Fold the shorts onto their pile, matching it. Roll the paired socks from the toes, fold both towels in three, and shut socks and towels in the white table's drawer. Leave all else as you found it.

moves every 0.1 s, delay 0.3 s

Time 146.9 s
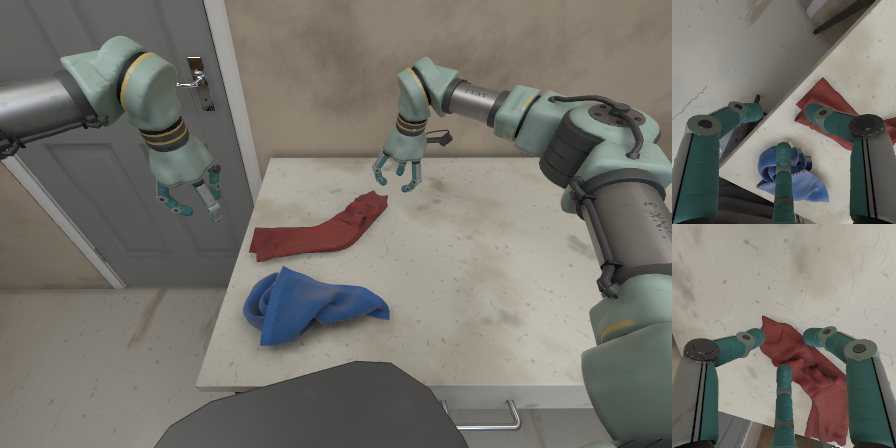C542 R538604403499598518455516412046t500469646i527516647m473516647e580546335 L440589360500598517528483595050t500533647i529483647m472483646e396535294 E485542

R480516506494508501500
R485516505496506501500
R489514504497505501500
R494514502
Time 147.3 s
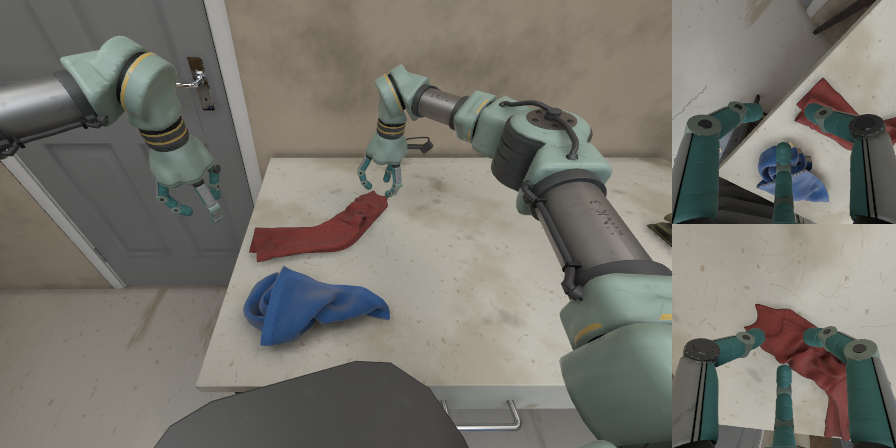C542 R531609406500599510446509416046t500469646i527516647m473516647e569549338 L440589360500598517528483595050t500533647i529483647m472483646e396535294 E485542

R497513502
R499514501
R500514501
R500513500
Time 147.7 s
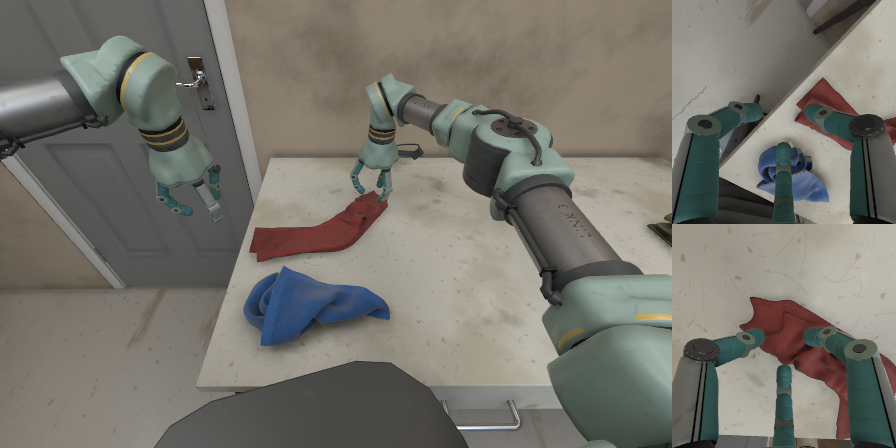C542 R527614408499600507442505419046t500469646i527516647m473516647e559553340 L440589360500598517528483595050t500533647i529483647m472483646e396535294 E485542

R500511500
R500509499
R500507499
hold
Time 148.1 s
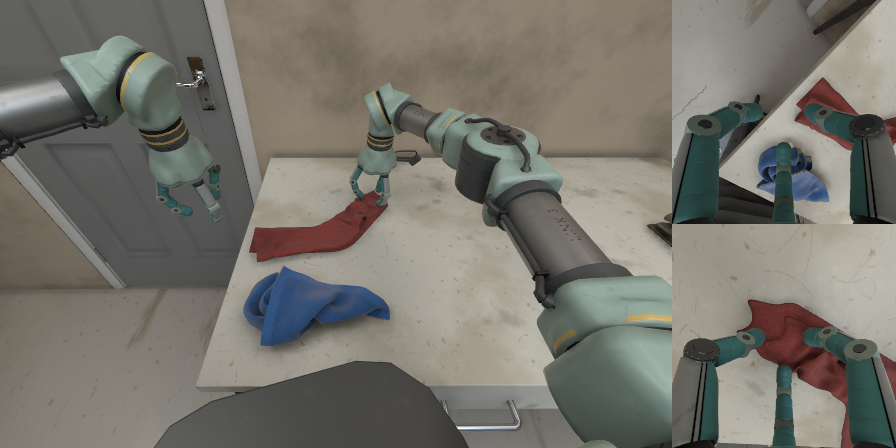C542 R527618408499600507441505419046t500469646i527516647m473516647e558555340 L440589360500598517528483595050t500533647i529483647m472483646e396535294 E485542

hold
hold
hold
hold
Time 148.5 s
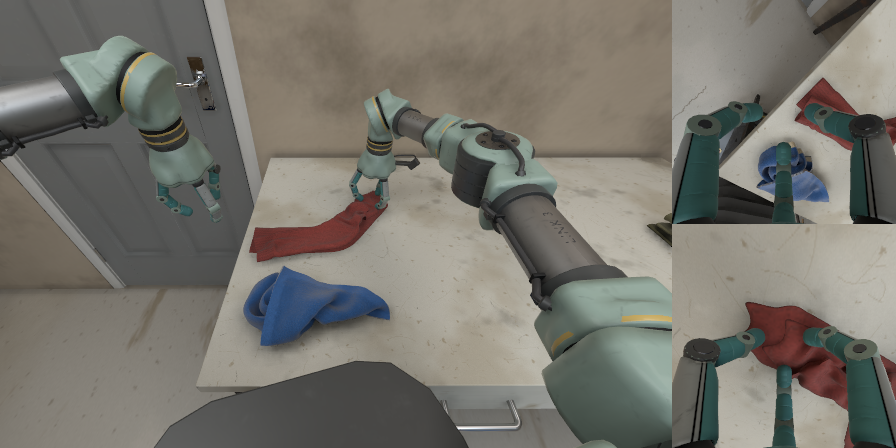C542 R527621409499600507441505419046t500469646i527516647m473516647e557557340 L440589360500598517528483595050t500533647i529483647m472483646e396535294 E485542

hold
R501500497
hold
R502500497i500499499
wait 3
Ri501500501
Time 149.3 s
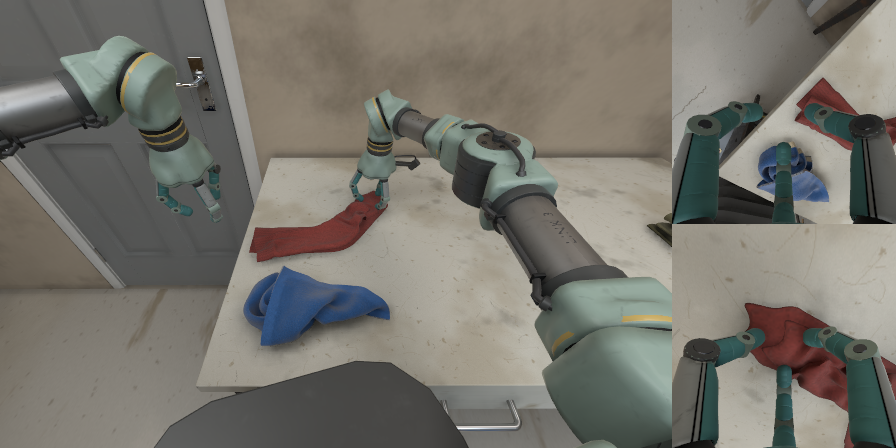C542 R527621409499600507441505419045t500469646i526515646m473516647e558557340 L440589360500598517528483595050t500533647i529483647m472483646e396535294 E485542

hold
R500500498498500500500
R500501498496500500500i502500501
R500502498495500499500
R500503498495500499500
hold
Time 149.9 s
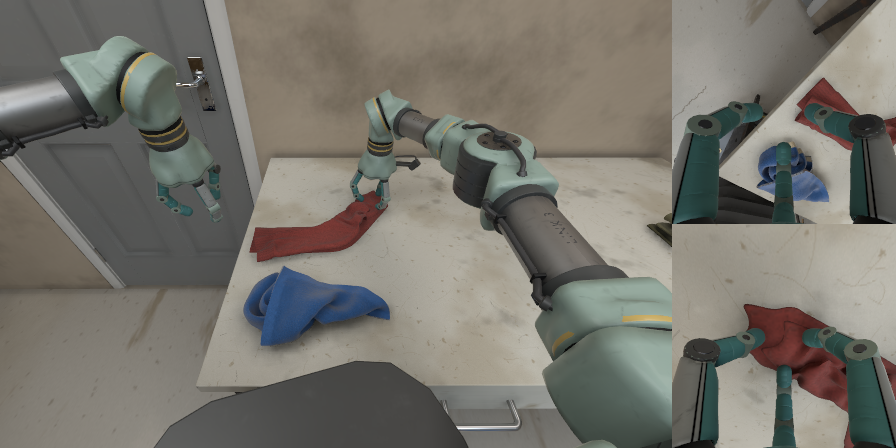C542 R528621409499600506441504419045t500469646i526515646m473516647e555557340 L440589360500598517528483595050t500533647i529483647m472483646e396535294 E485542

hold
Ri502500501
hold
hold
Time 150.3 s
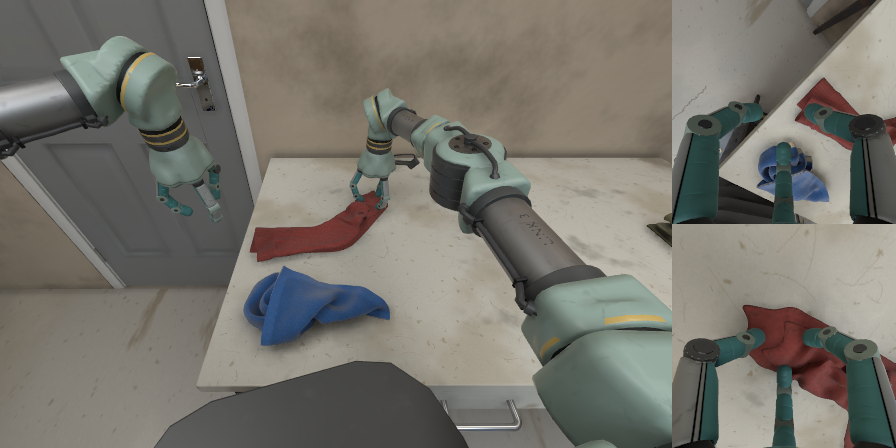C542 R528622409500600501441501419045t500469646i526515646m474516646e546559340 L440589360500598517528483595050t500533647i529483647m472483646e396535294 E485542

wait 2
Rm499500500
Rt500504500i497498500m503497500
Ri496498500m504497500
R500502496t500504500
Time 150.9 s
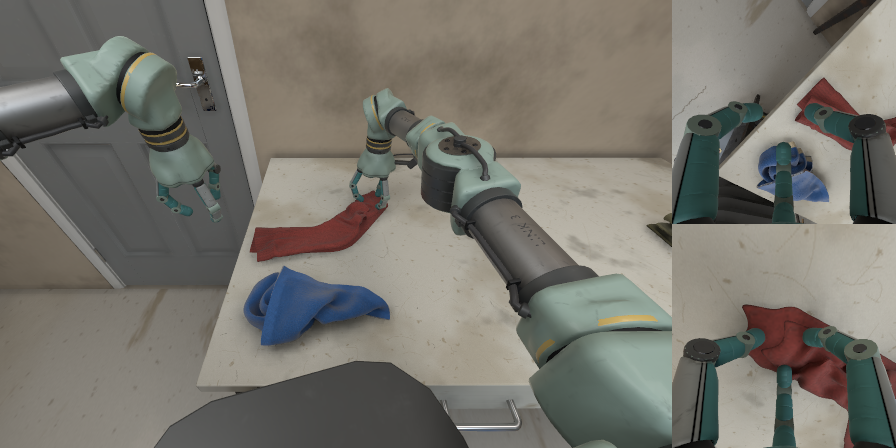C542 R527622409500600500441500419045t500469646i527515646m474516646e545559340 L440589360500598517528483595050t500533647i529483647m472483646e396535294 E485542

Rt500504500i496498500m504498500
Rt500504500m504498500
Rt500504500i497498500
Rt500504500i497498500m504498500
Rt500504501i497498501
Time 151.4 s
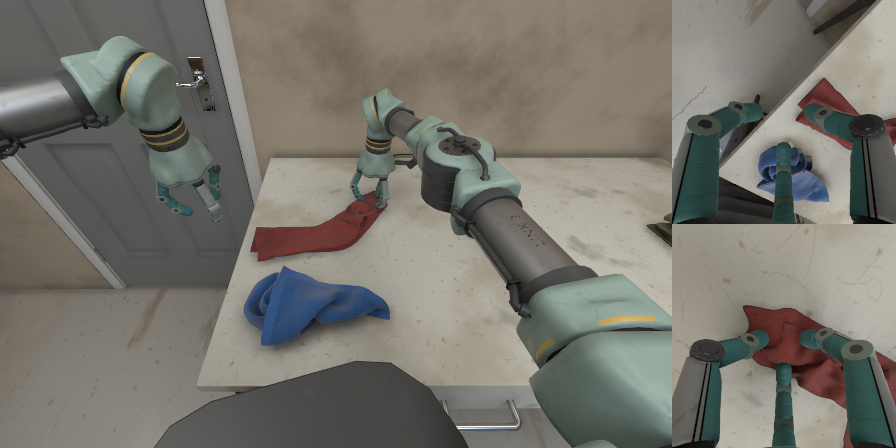C542 R527622409500600500441500419035t500475646i523513646m478513646e545559340 L440589360500598517528483595050t500533647i529483647m472483646e396535294 E485542

Rt500504501m503498501
Rt500505500i497498501m503498501
Rt500506499i496498500m504498500
Rt500506499i496498500m505497500
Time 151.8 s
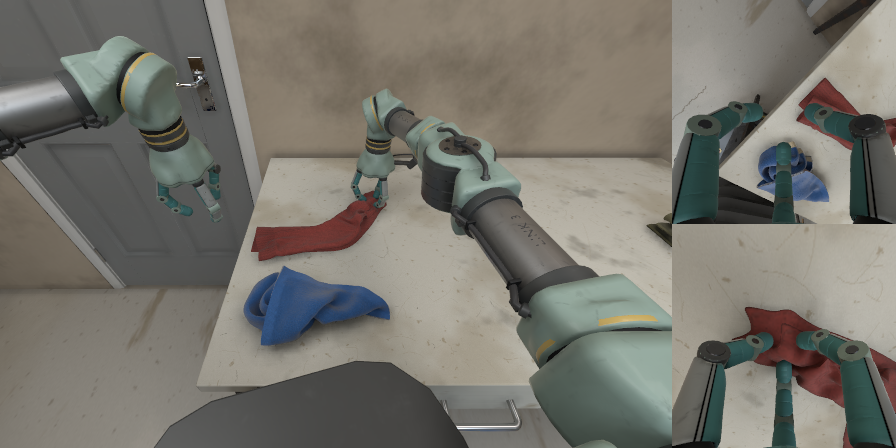C542 R527622409500600501441500419027t500479647i520511646m481511646e546559340 L440589360500598517528483595050t500533647i529483647m472483646e396535294 E485542

Rt500505500i496498500m505497500
Rt500505500i496498500
Rt500505500i496498500m505497500
Rt500505500i496497500m505497500
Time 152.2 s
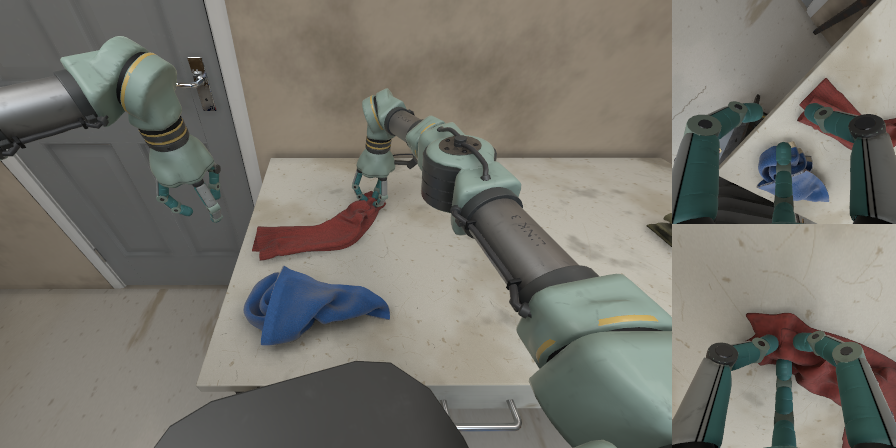C542 R527622409500600501441500419017t500486646i516509646m485509647e546559340 L440589360500598517528483595050t500533647i529483647m472483646e396535294 E485542

Rt500506500i496497500m505497500
Rt500506499i495497499m502499499
Rt500507499i494497499
Rt500504498i497498498m504497498 L501499499
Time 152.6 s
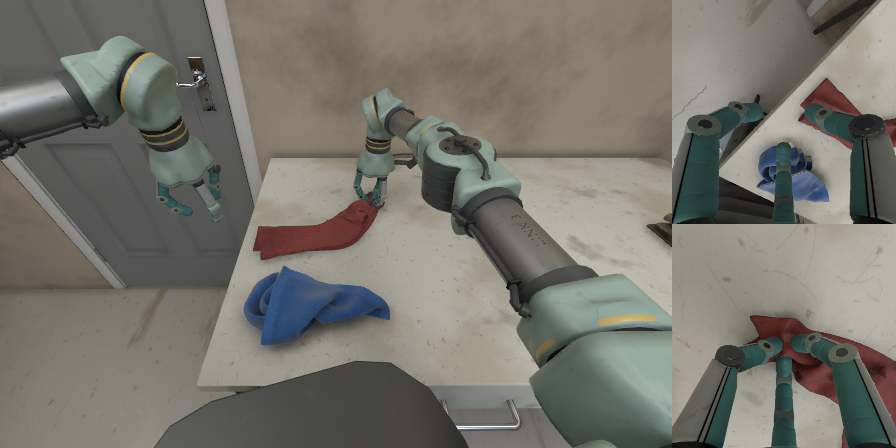C542 R527622409500600501441501419011t500490647i514508647m488507647e546559340 L440589360500598517528483595050t500533647i529483647m472483646e396535294 E485542

Rt500513492i484490490m518489490
Rt500523484i473483479m530483478
Rt500528480i467480472m535479470
Ri469481473m534480471
R501502495
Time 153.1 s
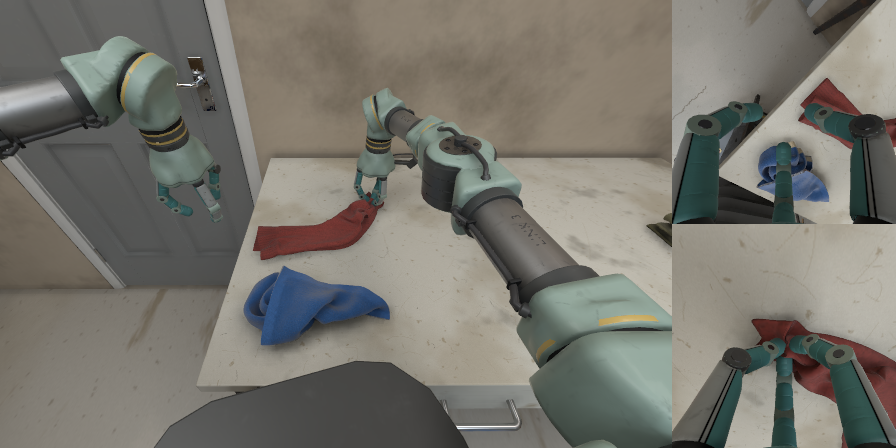C542 R527622409500600501441501419005t500494647i510507646m490507647e546559340 L440589360500598517527483595050t500533647i529483647m472483646e396535294 E485542

hold
hold
R500502495
R500502494
hold
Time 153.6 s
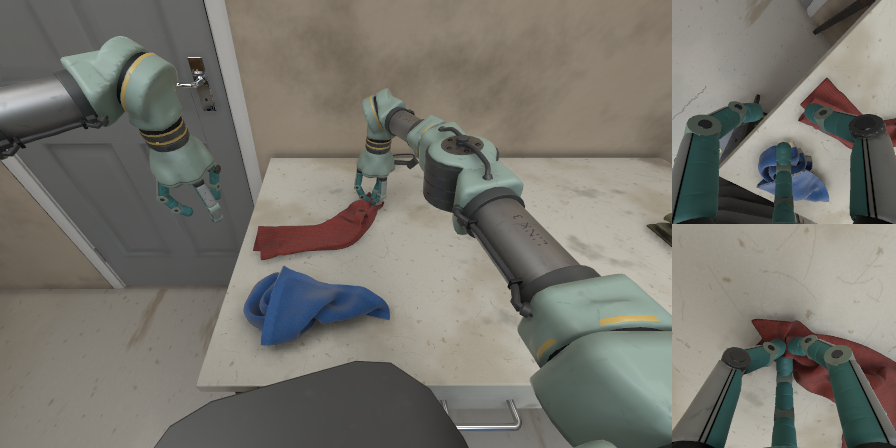C542 R527622409500600501441501419003t500494647i510506646m490506647e546559340 L440589360500598517528483595050t500533647i529483647m472483646e396535294 E485542

hold
hold
R500502494
R499502494
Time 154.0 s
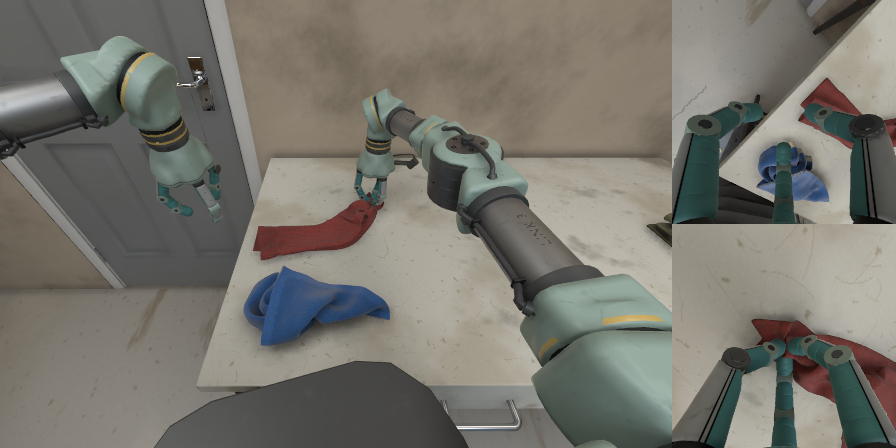C542 R527622409500600501441501419003t500494647i510506646m490506647e548558340 L440589360500598517528483595050t500533647i529483647m472483646e396535294 E485542

hold
hold
hold
R499502495
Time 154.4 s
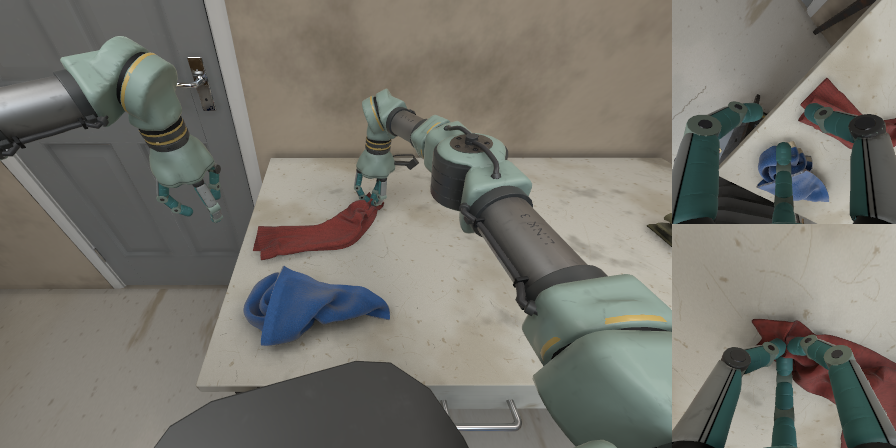C542 R527622408500600501441501419003t500494647i510506646m490506647e549558340 L440589360500598517528483595050t500533647i529483647m472483646e396535294 E485542

hold
hold
hold
hold
hold
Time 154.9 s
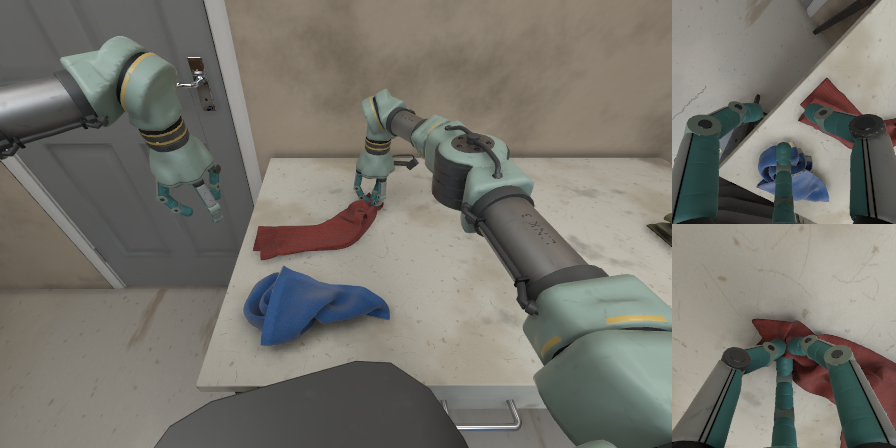C542 R527622408500600501441501419003t500494647i510506646m490506647e550558340 L440589360500598517527483595050t500533647i529483647m472483646e396535294 E485542

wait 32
R501501497499499500500 L498499497500501500500
R503499498 L496499496500503500500
R506497499500500500500 L494499494499505500500
R509495499501501500500 L493499493499506500500
R512493500502502500500 L492499491499507501500
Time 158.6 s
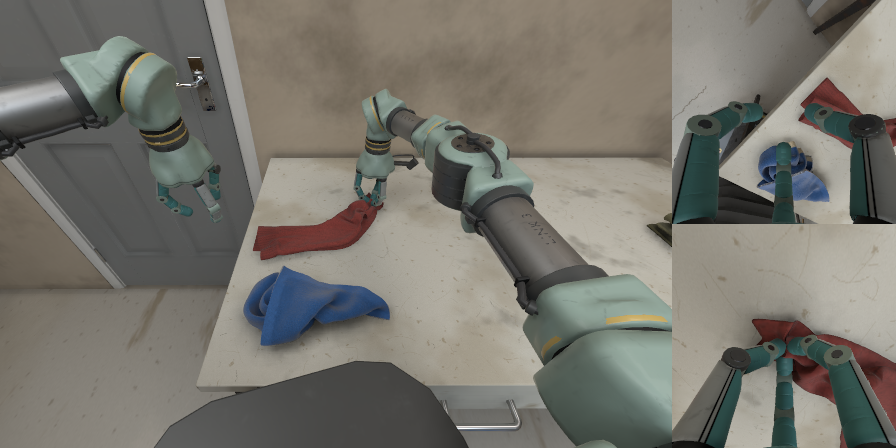C542 R527622408500600500442500419003t500494647i510507646m490506647e548558340 L439589359500598517528483594050t500533647i529483647m472483646e395535293 E485542

R515492500503502500500 L491498490499508501500
R516492499503503500500 L489498488498509501500
R516493498503503501500 L488498488498510501500
R517495498503504501500 L487499487498511501500
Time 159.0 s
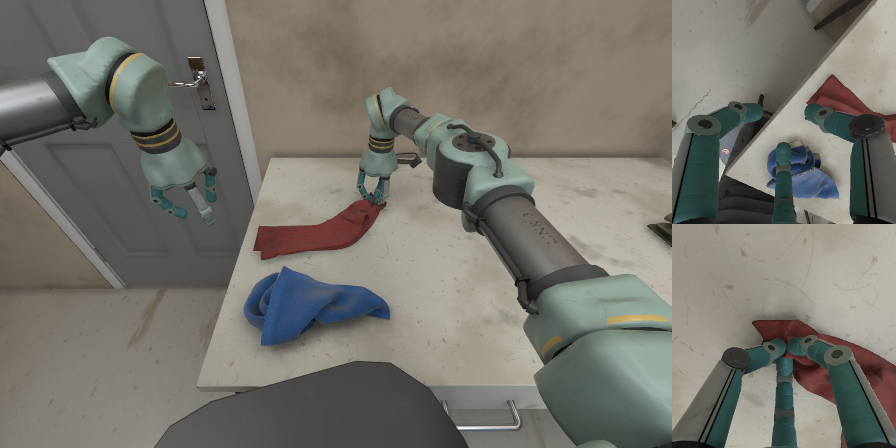C542 R530620409500600501440501420003t500494647i510506646m490506647e551557340 L437589357501599516535484592050t500533647i529483647m472483646e393535291 E485542

R519497497502504501500 L486499487498511501500
R521498497502505500500 L486499486498512501500
R524498497502506500500 L485499485498512501500
R526498497502507500500 L485499485497513501500
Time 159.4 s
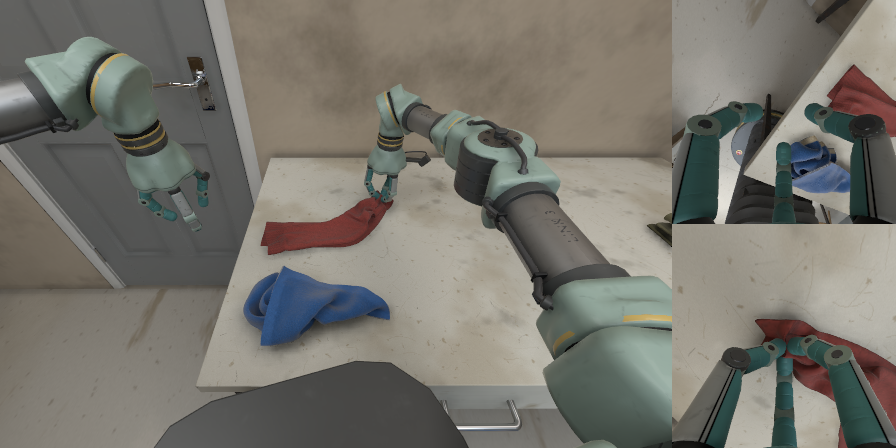C542 R535619409500600505438503422003t500494647i510506646m490506647e560556340 L433589354502599514545487588050t500533647i529483647m472483646e390534289 E485542

R529498496501507501500 L484499485497513501500
R530498496501507501500 L484499485497513501500
R531498496500507501500 L484499484497514501500
R531498496500507500500 L484499484498514501500
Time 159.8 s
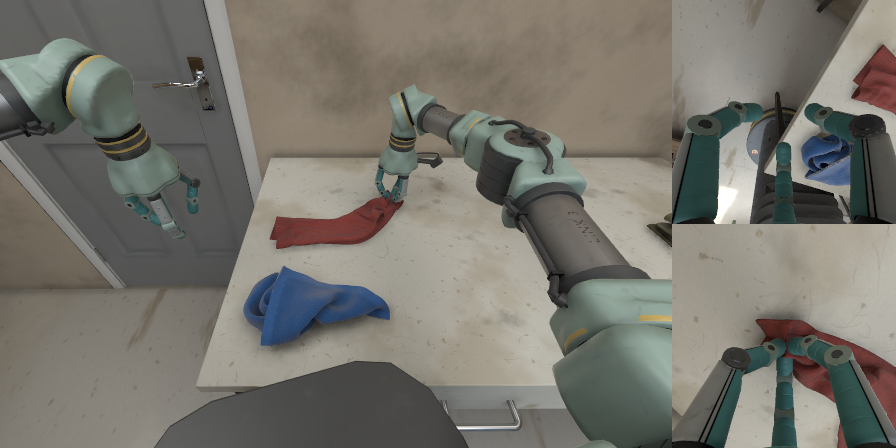C542 R543619409500600506433505426003t500494647i510506646m490506647e568556339 L428589349502599511557490582050t500533647i529483647m472483646e386533285 E485542

R531498496500507500500 L484499484498514501500
R530499495500507500500 L484498484498513501500
R531499494500508500500 L484498484497513502500
R531499491499508500500 L485498485497513502500
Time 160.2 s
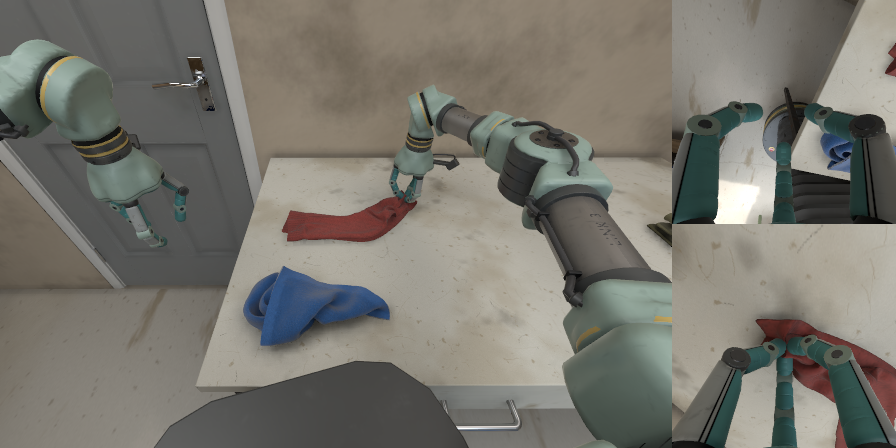C542 R552619408500600506427504432003t500494647i510506646m491506647e575556337 L423589345503600508568492573050t500533647i529483647m472483646e382533281 E485542

R532498489499509501500 L485499485497512501500
R532498486498510501500 L486499486498512501500
R532498484498511501500 L486499486498511501500
R532498482498511500500 L487499487498511501500
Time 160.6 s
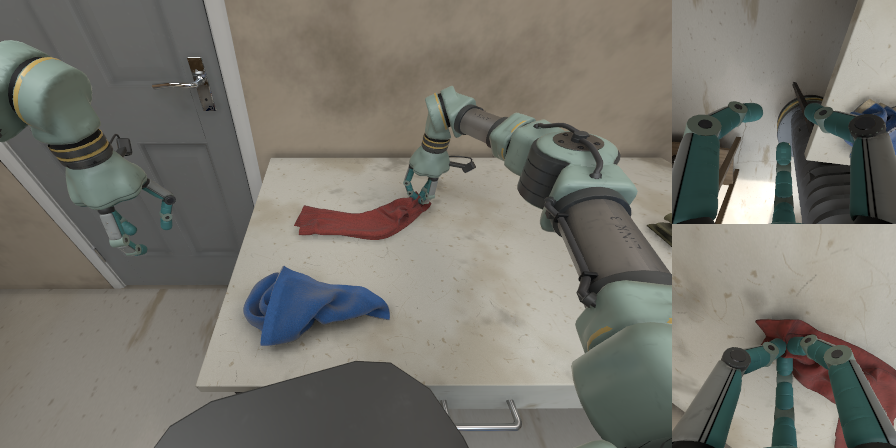C542 R562619407500600506422504438003t500494647i510506646m491506647e582555335 L418589341502600505578495562050t500533647i529483647m472483646e380532278 E485542

R533499481498511500500 L487499488498510501500
R533499481497511500500 L488499489498510501500
R533499480497511500500 L489499490498509501500
R532498480497511500500 L491499491498508501500
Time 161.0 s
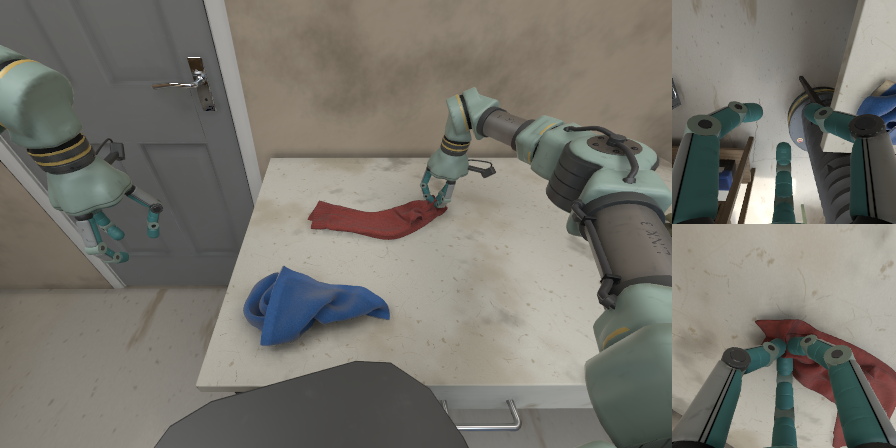C542 R572619402500600504415502447003t500494647i510506646m491506646e592555331 L414589337501600503585497553050t500533647i529483647m472483646e377531274 E485542

R532498478497511500500 L492499492499506501500
R532498476498511500500 L493499492499505500500
R532498474499512500500 L495499494499504500500
R532498473499512500500 L497499495
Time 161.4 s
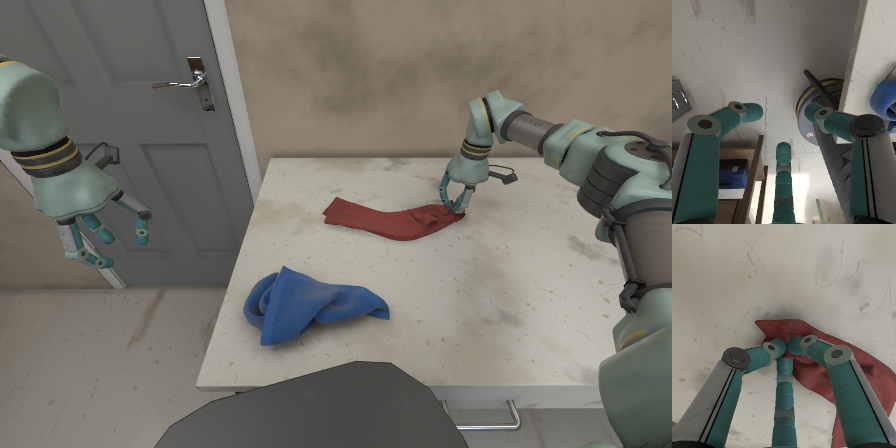C542 R581619397500600501410501456003t500494647i510506646m491506646e598555328 L411589335501600501589499546050t500533647i529483647m472483646e376531272 E485542

R532498472500512500500
R532499471500512500500 L499499498
R532499470500512500500
R531498471500512500500
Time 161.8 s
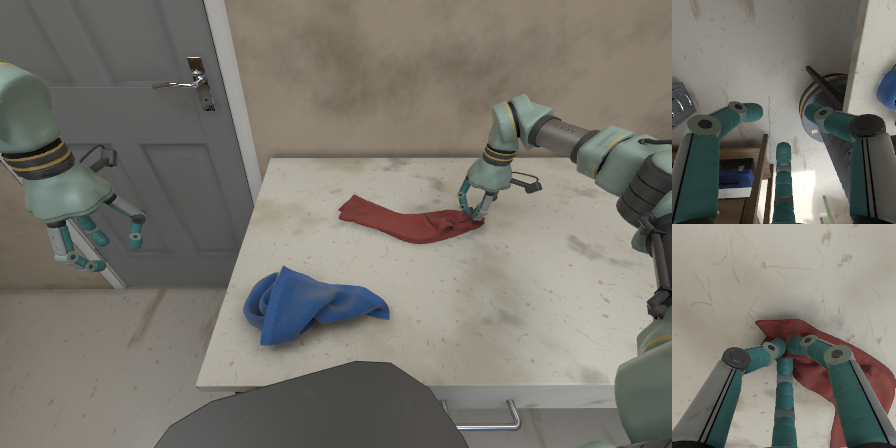C542 R592619388500600500405500469003t500494647i510506646m491506646e610555320 L410589333500600500591500542050t500533647i529483647m472483646e375530271 E485542

R532498471499511500500
R532498472499510500500
R532499472500510500500
R532498472500509500500
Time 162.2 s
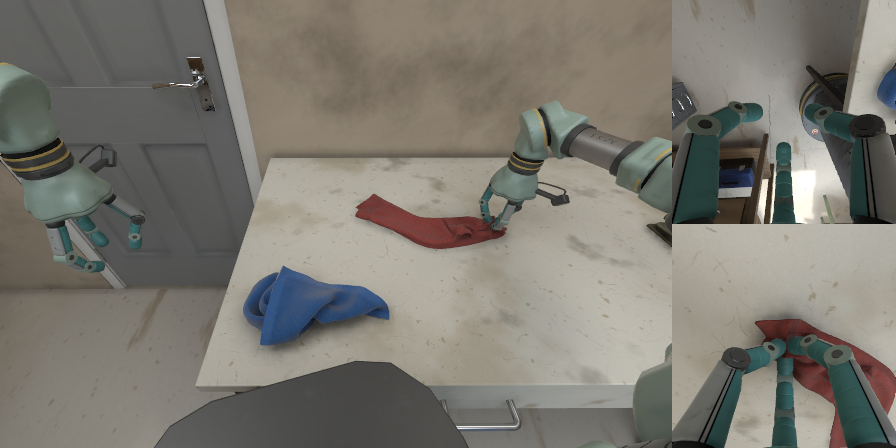C542 R601619380500600500402500482003t500494647i510506646m491507646e619555311 L410589333500600500591500542050t500533647i529483647m472483646e375530271 E485542

R532498471500509500500
R532498471500509500500
R532498472500508500500
R532498473500508500500
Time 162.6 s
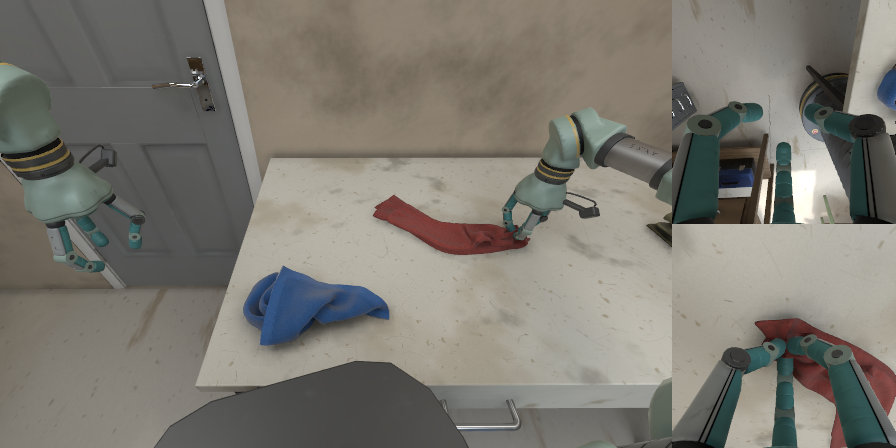C542 R611619371500600500400500492003t500494647i510506646m491507646e626556302 L410589333500600500591500542050t500533647i529483647m472483646e375530271 E485542

R532498474500507500500
R531499476500506500500
R531499479500504500500
R530498481500503500500
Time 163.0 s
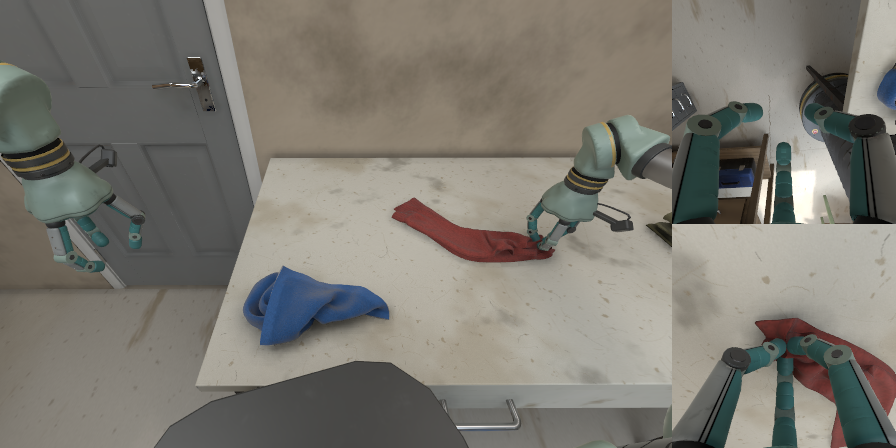C542 R621619363500600500400500500003t500494647i510506646m491507646e632557293 L410589333500600500591500542050t500533647i529483647m472483646e375530271 E485542

R531498483
R532498484500502500500
R533498486
R534498486
